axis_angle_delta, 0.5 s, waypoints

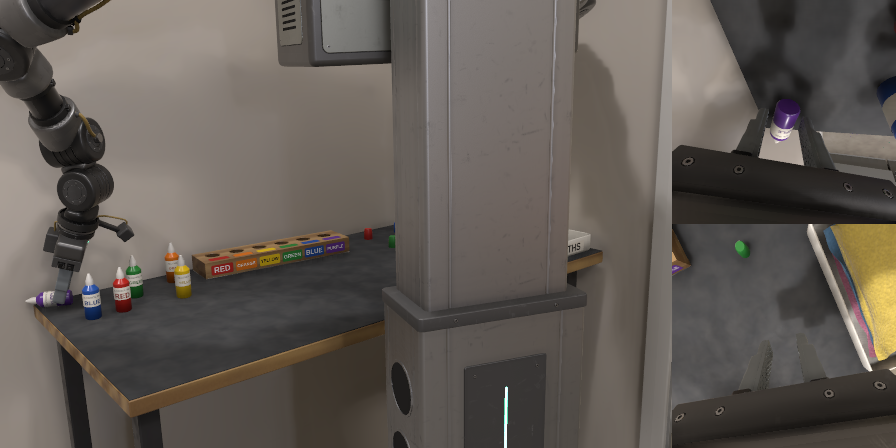R 454 -221 128, 21 1 -98, 7 -100 0, 30. L 485 523 30, 23 31 -92, -97 12 -21, 38. Base. Camera -845 392 425, 93 -27 -23, -29 -96 -4

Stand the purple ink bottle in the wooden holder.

right position: 0.0 0.0 0.0
left position: 0.1 0.0 -0.8
base: 0.0 0.0 0.0
